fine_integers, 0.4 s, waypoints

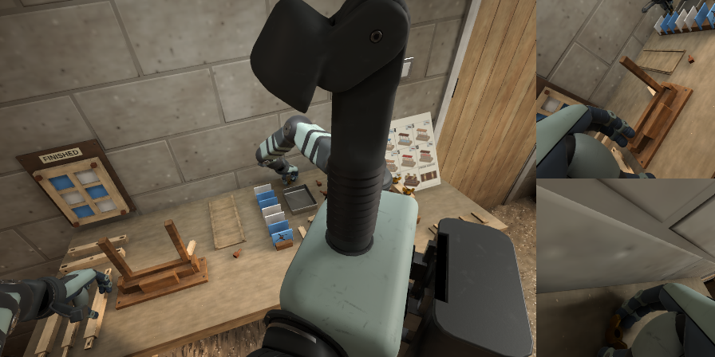R 445 -585 12, 1 1 -100, -28 -96 -1, 33, tips 12 17 104, 20 63 105, 5 62 105, -8 34 55. L 510 210 273, 1 0 -100, -54 84 0, 41, tips 13 -12 105, 20 -66 105, 5 -66 105, -8 -34 55. Base. Camera 5 272 779, 43 -67 -61, -88 -46 -12
44549,-58488,1218,-31022,4412,-106,3265,1248,1692,10423,1956,6266,10526,503,6168,10482,-828,3387,5519,51015,21025,27326,-8746,30122,-29,4124,1271,-1241,10464,2008,-6624,10530,502,-6625,10548,-816,-3350,5535,0,0,0

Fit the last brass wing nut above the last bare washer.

44539,-58500,1121,-31008,4407,-86,2225,1253,2274,10425,1955,5760,10524,502,5629,10483,-829,3369,5539,51026,20985,27327,-8747,30127,-40,4140,1289,-1249,10466,1982,-6653,10527,497,-6666,10543,-817,-3356,5488,-1,2,-1
